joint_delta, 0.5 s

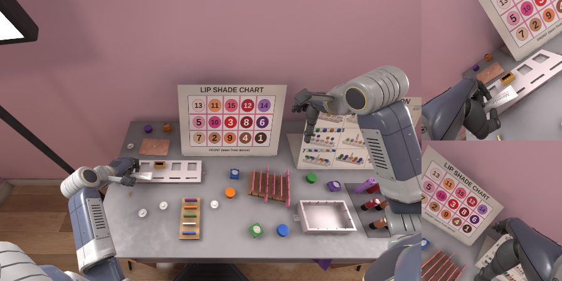R joints 56 54 -55 111 42 -97 25, 494 -266 306, 0 0 -100, 100 0 0, 96, tips 15 -12 123, 21 106 124, 4 106 125, -13 107 122, -28 104 102. L joints -30 1 58 97 29 -69 -35, 445 282 60, 3 -15 -99, -99 10 -5, 9, tips 18 -30 106, 18 -63 108, 6 -44 67, -10 -41 60, -21 -41 54. Torso joints 677. Base. Head 0 53. Camera 108 0 730, 60 0 -80, 0 -100 0

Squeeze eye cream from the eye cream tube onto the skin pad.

R500500499499499501500500 L530293498592657457336496t500497499i500503499m500500500r500500500l500500500 B500500500
